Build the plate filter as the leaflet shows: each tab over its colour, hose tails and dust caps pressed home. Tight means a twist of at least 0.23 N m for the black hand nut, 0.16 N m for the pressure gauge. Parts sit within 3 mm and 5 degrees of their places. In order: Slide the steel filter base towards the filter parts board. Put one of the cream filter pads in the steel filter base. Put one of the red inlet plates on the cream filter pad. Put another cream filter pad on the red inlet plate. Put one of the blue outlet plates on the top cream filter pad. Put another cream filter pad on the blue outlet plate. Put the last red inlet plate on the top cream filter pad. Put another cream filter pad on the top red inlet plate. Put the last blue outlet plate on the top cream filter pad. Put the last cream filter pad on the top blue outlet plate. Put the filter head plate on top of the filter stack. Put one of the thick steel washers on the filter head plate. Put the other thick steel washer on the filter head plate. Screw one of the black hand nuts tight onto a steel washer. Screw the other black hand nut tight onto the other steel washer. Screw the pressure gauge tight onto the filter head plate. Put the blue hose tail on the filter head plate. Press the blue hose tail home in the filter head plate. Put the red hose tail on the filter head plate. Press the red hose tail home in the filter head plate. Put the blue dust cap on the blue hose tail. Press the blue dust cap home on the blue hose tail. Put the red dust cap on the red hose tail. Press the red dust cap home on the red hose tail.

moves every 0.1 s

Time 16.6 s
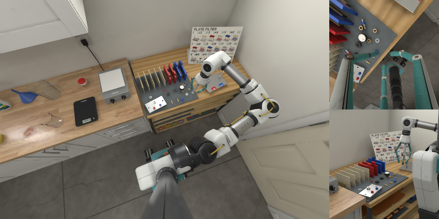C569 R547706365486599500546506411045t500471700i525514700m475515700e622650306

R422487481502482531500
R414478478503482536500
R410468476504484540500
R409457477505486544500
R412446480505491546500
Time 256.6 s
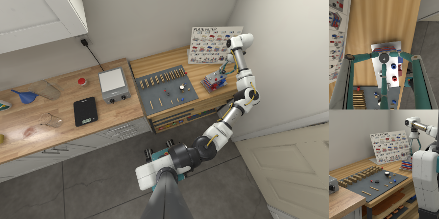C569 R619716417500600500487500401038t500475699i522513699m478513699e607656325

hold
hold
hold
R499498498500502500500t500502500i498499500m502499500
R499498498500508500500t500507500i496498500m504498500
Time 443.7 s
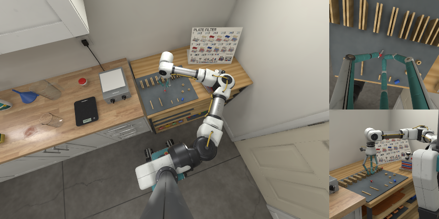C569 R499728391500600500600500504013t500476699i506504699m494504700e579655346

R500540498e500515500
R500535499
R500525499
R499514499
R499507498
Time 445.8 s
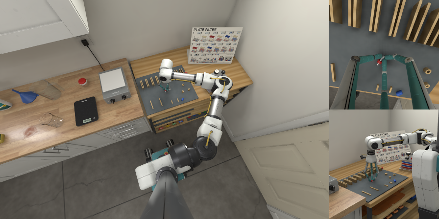C569 R499741391500600500600500505007t500487701i506506700m494506700e579660346

Rt500515496i500495499m502496500
Rt500515495i499492499m502493500
Rt500513494i499488498m503489498
Rt500510495i498485497m503486497
Rt500509495i497482495m503484495
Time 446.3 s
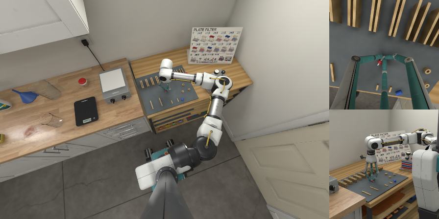C569 R499741391501600500600499505006t500487700i507504700m495504700e578660346

hold
hold
hold
hold
hold
R499495499
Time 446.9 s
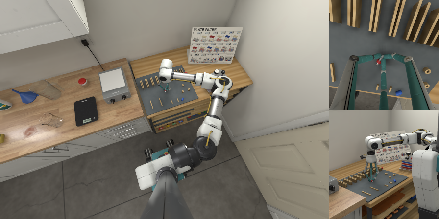C569 R499741391500600500600499506006t500484700i507501699m495501699e578660346

R500488499
R501473499
R504458500500499500500
R512447502501498500500
R523442505501497500500
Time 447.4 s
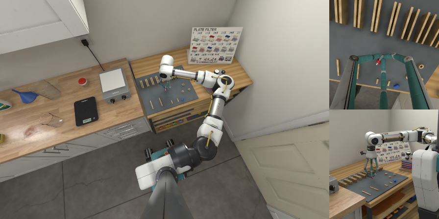C569 R500731392500600501600500506006t500483700i507500699m495500699e580656346

R538445509501497501500e527479486
R552451513501497501500e534482481
R563457516501496501500e537486478
R568460517502496500500e536489477
R571462518502496500500e537491474
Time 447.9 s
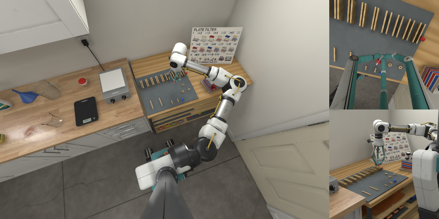C569 R519713397499600502599501511006t500483700i507500699m495500699e592649339

R572462518502497500500
R572463519502497501500
R572464518502496500500
R571465517504496501500
R571468513506496501500
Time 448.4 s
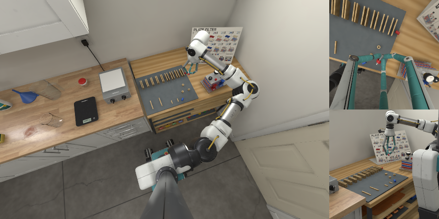C569 R547699405497600505599502516006t500483700i507500699m495500699e603647330

R570473506510496503500
R568480499514496504500
R566489490520496507500
R564497482525495508500
R562506473531495510500
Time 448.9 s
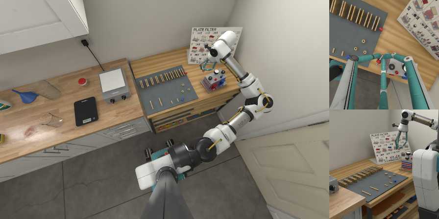C569 R572693407490596524597505522006t500483700i507500699m495500699e620650310

R560512467535494511500e553524377
R559517463537494512500
R557519461538494512500e526530366
R554520463539495512500
R550520467539496512500
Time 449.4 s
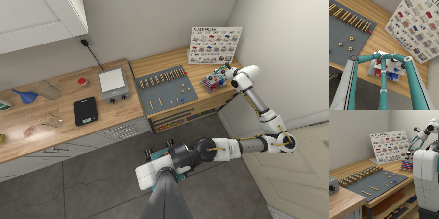C569 R594697397473572564594506532006t500483700i507500699m495500699e635660262

R540522475538497512500e488547414
R530522486536498511500e484553441
R516522499534499510500e481564466
R506523509532499509500
R498522516530500509500
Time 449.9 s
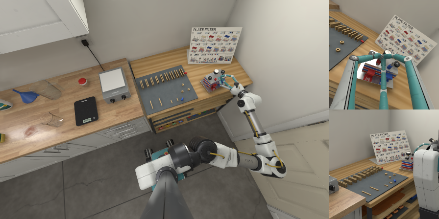C569 R605704395463531588592503538006t500483700i507500699m495500699e629680238

R493520519527500508500
R490516517522500506500
R490511513516499504500e465567518
R492506508510499502500e477540513
Re488520509
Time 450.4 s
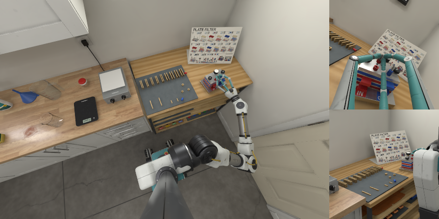C569 R603708401461501592592500539006t500483700i507500699m495500699e616709242

hold
hold
hold
hold
R499498499
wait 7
R499499500e501499503
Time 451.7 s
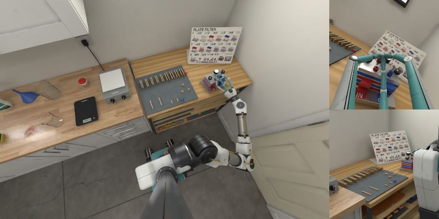C569 R602708401461500592592500539006t500483700i507500699m495500699e616710243

R500500500e503497503
R502501501e504495503
R502502500500500499500e503496503
R501503500e502498503
R500504499e502498503
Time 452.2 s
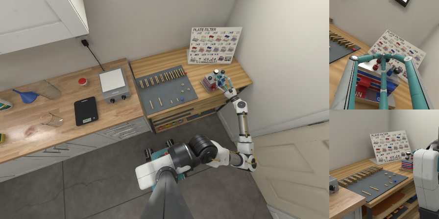C569 R603709402461500592592499539006t500483700i507500699m495500699e617708243

R499505499e502499503
R500505500e501500503
R499506500
R499505499
R499505499
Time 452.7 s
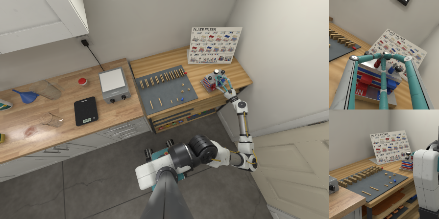C569 R603712401461500592592499539006t500483700i507500699m495500699e618707243

R499503499
hold
hold
hold
Rt500489500i503502500m497502500
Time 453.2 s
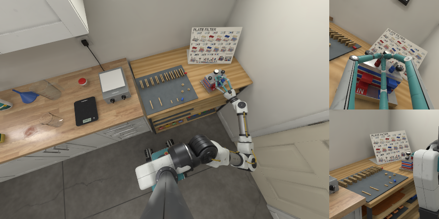C569 R603713402461500592592499539006t500483700i507500699m495500699e617708243

Rt500490499i505503500m496502500
Rt500491498i506504500m494504500
Rt500495500i502502500m494503501
Rt500499501i498499500m495501502
Rt500502501m498498502
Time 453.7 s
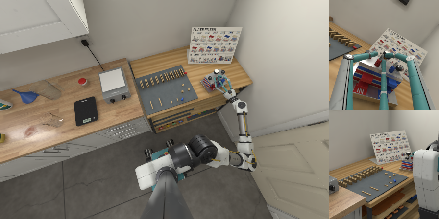C569 R603713401461500592592499539021t500472700i510502699m489504700e617708243

Rm503495501
Ri499499500m508493499
Rm511491497
Rm511492495
Rm505495495
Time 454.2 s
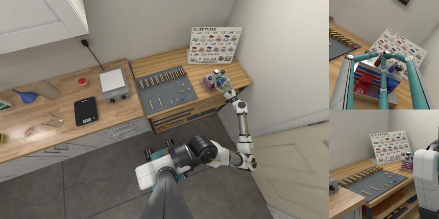C569 R603713401461500592592499539012t500474700i509501699m498498698e617708243

Rm499499497
R498498499m494502498
Rm490505501
Rm488506503
Rm490505505
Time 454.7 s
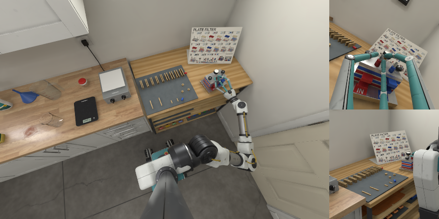C569 R603713402461500592592499539020t500474700i509501699m488505698e617708243

Rt500506500i507508501m492507503
R500497500t500501500i513512501m492508501
R501496500t500495499i515512500m488510499
R503493501497500497500t500493500m487508500
R504490501492500494500m488507500
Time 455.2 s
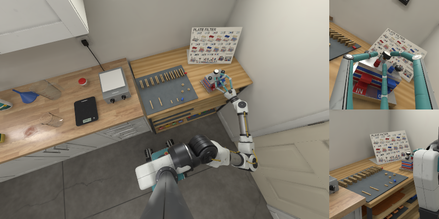C569 R604712402461501592592499539042t500472699i524514699m479514699e618707243

R503487501486500490500m489505500e538427504
R501486501481500487500m493502500e541407509
R497485501478499483500m502498500e536400516
R494485502476497480500m505496501e527406522
R491485503476495477500m505497501
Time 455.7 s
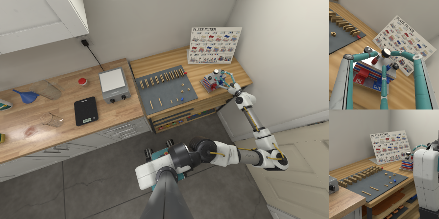C569 R605710402463534587590490542048t500471700i526515699m472516699e632674246

R491487504475493473500m503498500e510437537
R490488505474489469500
R491489505473486467500
R491490506472483467500
R491490505471481469500
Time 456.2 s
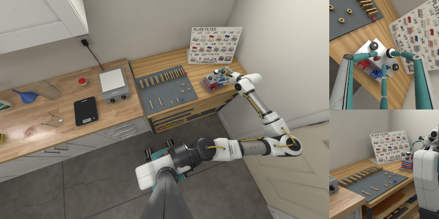C569 R603708402473574562573474563046t500471700i526515699m474515699e635654262

R492491505470480470500
R491491505469478472500
R491494505469477475500
R491497505470477479500
R492502504473480483500
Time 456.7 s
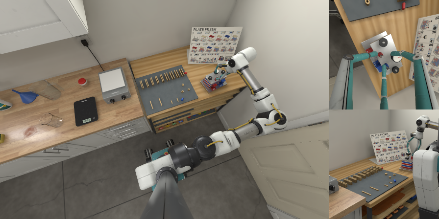C569 R601708401490597522543484589046t500471700i526515699m474515699e628653293

R494508502476483486500
R496511501482488490500e476502545
R497511500488492493500
R498507499493495496500
hold
